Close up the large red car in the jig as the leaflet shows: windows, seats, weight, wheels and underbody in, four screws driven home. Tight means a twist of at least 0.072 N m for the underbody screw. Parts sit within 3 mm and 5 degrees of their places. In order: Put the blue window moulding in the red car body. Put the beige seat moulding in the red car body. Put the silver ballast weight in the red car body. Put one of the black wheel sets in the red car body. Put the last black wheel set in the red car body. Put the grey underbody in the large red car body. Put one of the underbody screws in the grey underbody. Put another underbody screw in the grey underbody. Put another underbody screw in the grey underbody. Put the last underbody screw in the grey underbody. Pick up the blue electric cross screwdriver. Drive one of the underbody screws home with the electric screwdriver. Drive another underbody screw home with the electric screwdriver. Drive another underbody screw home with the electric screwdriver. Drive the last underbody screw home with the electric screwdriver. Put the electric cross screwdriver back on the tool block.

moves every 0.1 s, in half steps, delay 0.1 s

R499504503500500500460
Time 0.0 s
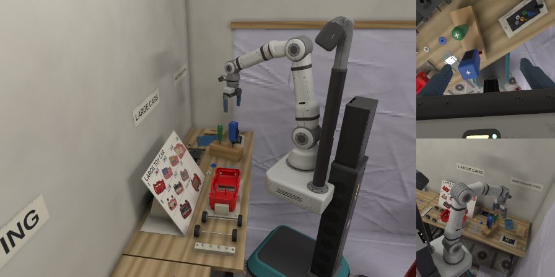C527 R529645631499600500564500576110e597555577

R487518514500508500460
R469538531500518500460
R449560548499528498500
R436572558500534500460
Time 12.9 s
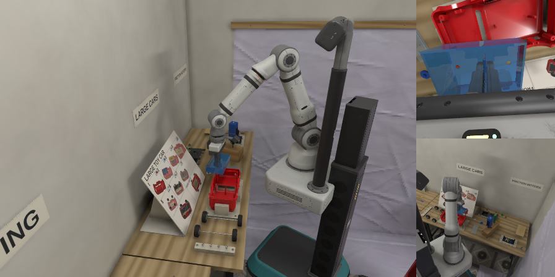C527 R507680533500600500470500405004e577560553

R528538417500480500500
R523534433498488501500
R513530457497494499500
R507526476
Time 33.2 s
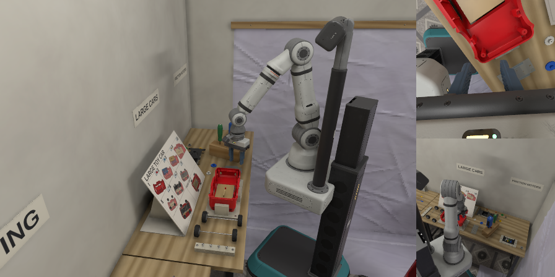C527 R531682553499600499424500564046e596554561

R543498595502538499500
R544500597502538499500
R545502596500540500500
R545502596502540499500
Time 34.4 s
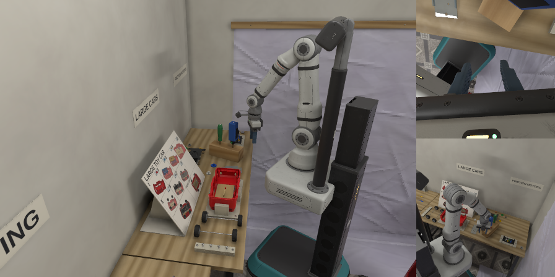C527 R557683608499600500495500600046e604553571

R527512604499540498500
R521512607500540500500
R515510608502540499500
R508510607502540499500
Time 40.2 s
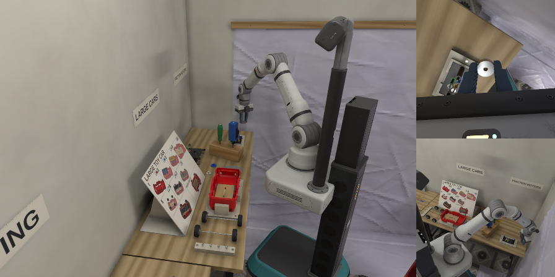C527 R554692693499600501590500543025e586582627

R522476397
R523490392
R522492390500502500500
R520492389
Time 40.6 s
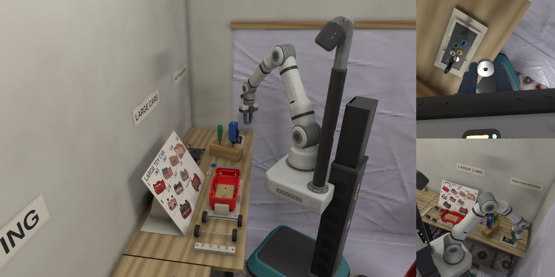C527 R559686671499600501591500542025e590569612

R517492388497502499500
R515494389497502499500
R513494390
R508494389
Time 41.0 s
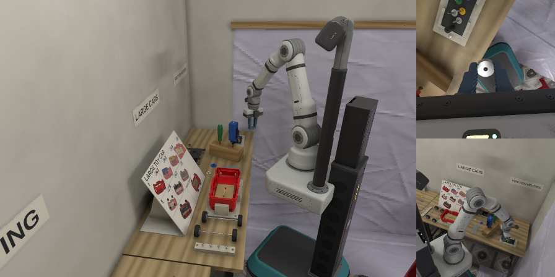C527 R562684648500600501592500540025e595560596

R505494388498502501500
R499494389
R493494390497502499500
R482496391
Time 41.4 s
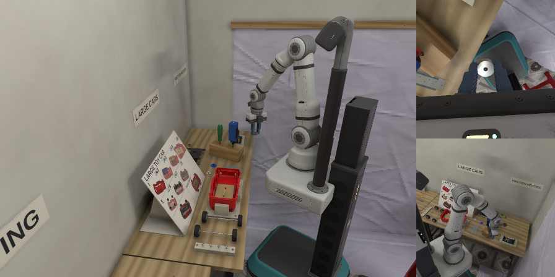C527 R563682624499600501592500539025e601555579

R471500395498502501500
R451502401498502501500
R437504409
R429506411498502501500
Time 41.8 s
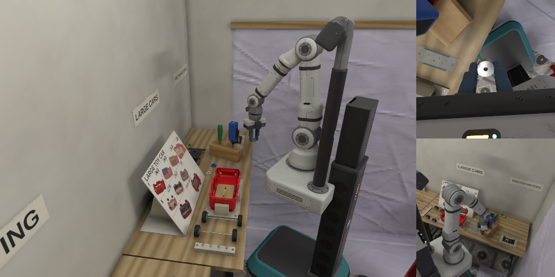C527 R554682600500600501592500538025e605553568

R429508411498502501500
R433510406498502501500
R437510405
R439510404498502501500
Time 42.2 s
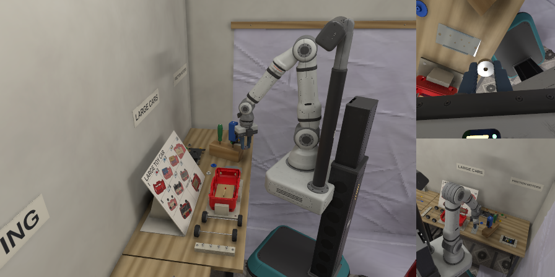C527 R541683580500600501593500537025e599554566

R442510402
R444512401
R447514399498502501500
R448514396
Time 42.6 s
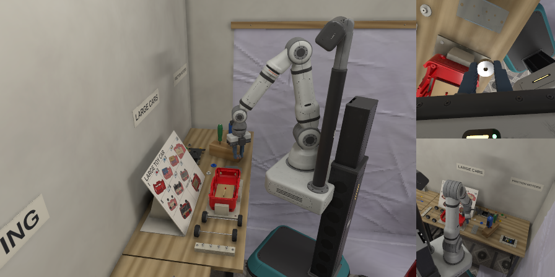C527 R531685562500600501593500536025e593555563

R448512396
R448512396498502501500
R450512400
R456514410
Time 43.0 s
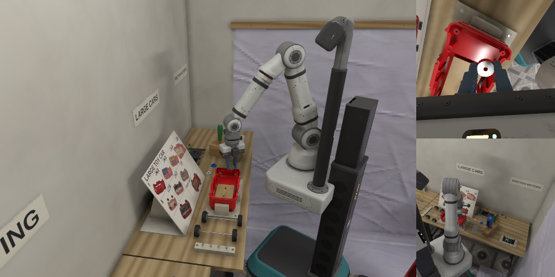C527 R521687540500600501594500535025e583558556

R463514427
R473520451
R484522470
R492516489
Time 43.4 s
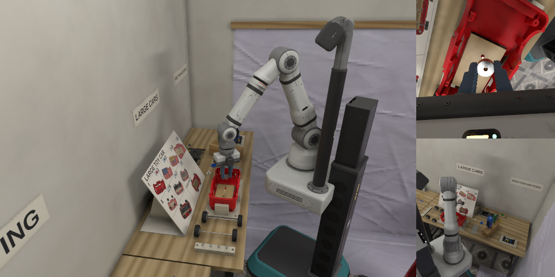C527 R515691526500600500594500535025e574562548

hold
hold
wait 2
R499512503
R499522503
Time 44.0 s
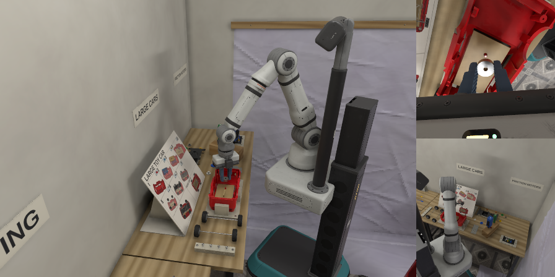C527 R514692526499600500594501535025e573562548

R501534502
R502538504
R502540504
R499538503
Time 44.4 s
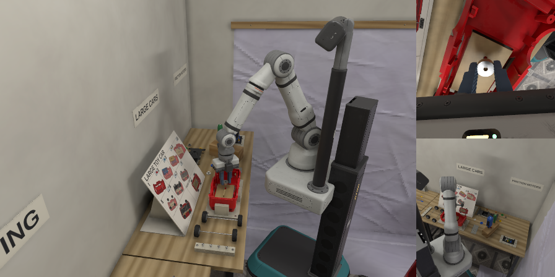C527 R515697526499600500594501535025e569565546

R499532503
R499524503
hold
hold
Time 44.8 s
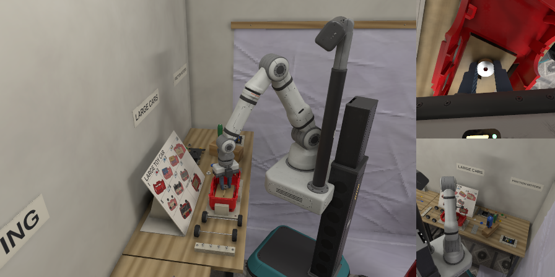C527 R514704526499600500594501535025e564568545

hold
hold
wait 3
R501502502500500500515
hold
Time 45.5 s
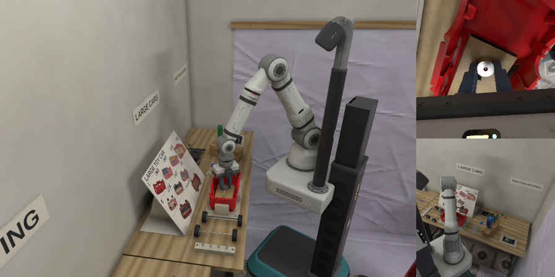C527 R514704526499600500594501535025e564568544

hold
hold
hold
hold
R499484503
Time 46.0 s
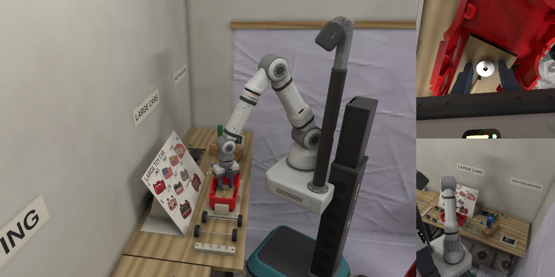C527 R515704526499600500594501535040e564568544

R499454503
R498430496
R496420484
R492434464499492498492
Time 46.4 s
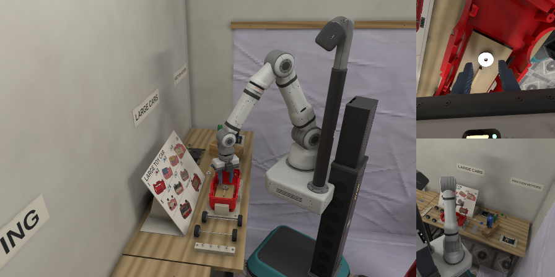C527 R514694525499600500594501535040e570564546

R487462446499478498500
R484488433500466500492
R484500429500462500492
R484502429500460500500
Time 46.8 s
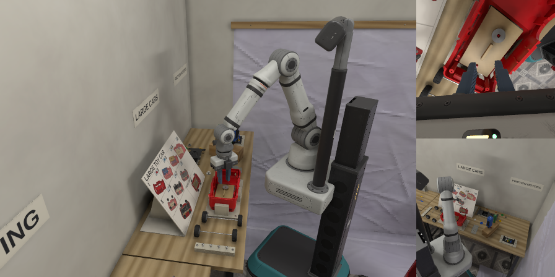C527 R512686513499600500587500550025e574563544

R484502429498460501500
R484502429497460499500
R484502429497460499500
R485502431500460500500
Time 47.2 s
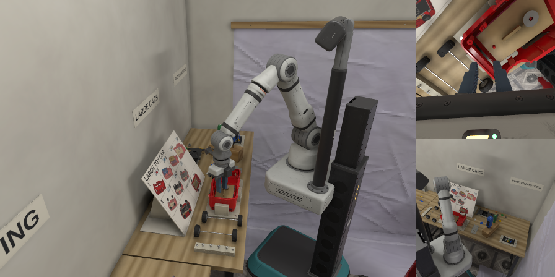C527 R509686497500600499569501573024e571566537

R485502431500460500500
R484502429498462501500
R482502430498462501500
R484502429500460500500
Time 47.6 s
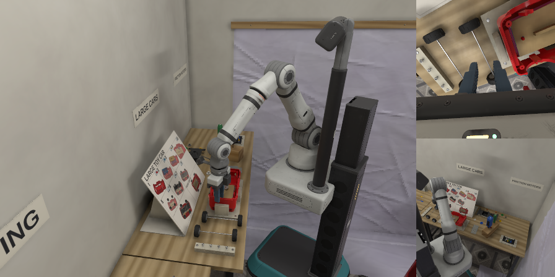C527 R505686482499600500546501589024e567571529

R485504431500460500500
R487514434498466501500
R486530441498476501500
R489548454499486498500
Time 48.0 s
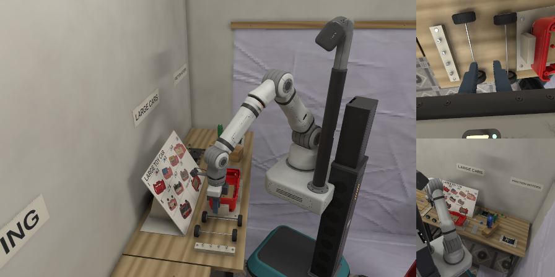C527 R502689466499600500520500598024e563579518

R492564473
R497570490
R500570500
R501552502
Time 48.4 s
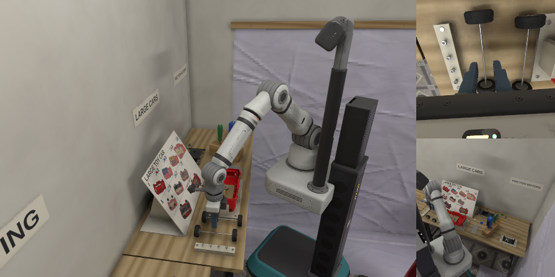C527 R501700462500600500517500599024e559585513

R501528502
hold
R500500504
hold
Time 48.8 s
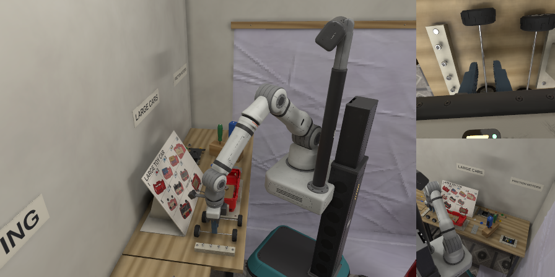C527 R501706462500600500517500598024e556588511

hold
R502514499
R504526495
R504530495
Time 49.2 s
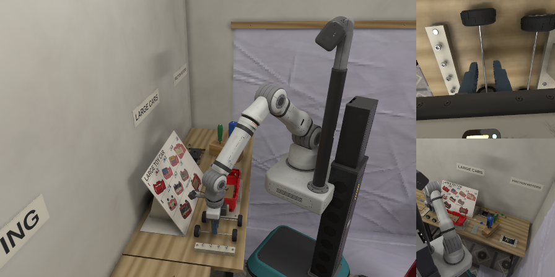C527 R501707462500600500517500598024e556589511

R500524500
R499514503
R500506504
hold
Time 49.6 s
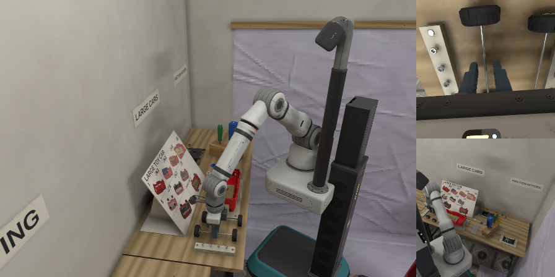C527 R502711461500600500517500598024e555591509

R502500504498500501492
hold
R499502503
R499502503500500500493
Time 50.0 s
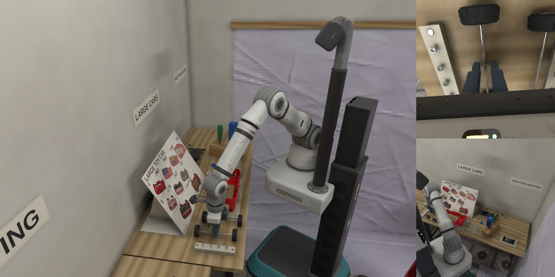C527 R502711461500600499517501598016e555591510

hold
R501500502500500500497
hold
R499500503500500500497
